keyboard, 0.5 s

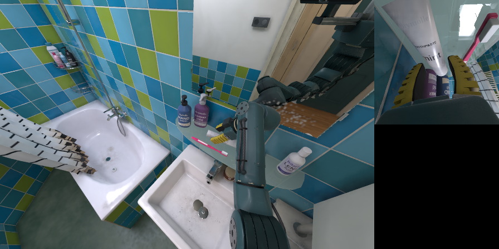R 136 449 380, -45 81 39, -45 17 -87, 51. Base. Head -25 45. Camera 1647, 0 71 71, 100 0 0

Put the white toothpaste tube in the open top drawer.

> f1 x31
